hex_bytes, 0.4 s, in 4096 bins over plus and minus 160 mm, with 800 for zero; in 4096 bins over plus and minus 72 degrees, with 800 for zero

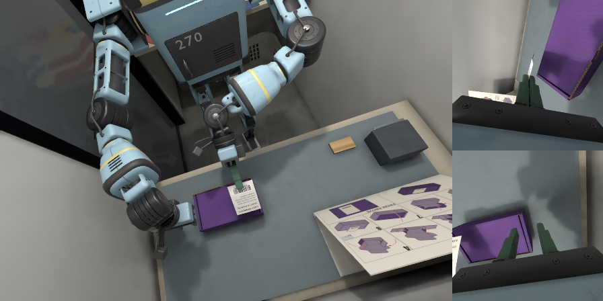R -246 641 40, 4 99 -9, -97 2 -24, 36. L -80 608 147, 21 56 -80, -14 83 55, 0. Base. Camera 798, -18 91 38, 98 19 0

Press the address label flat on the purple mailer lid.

81872C871800800800AC2BDB8BF8C47E380C807FFA800800800
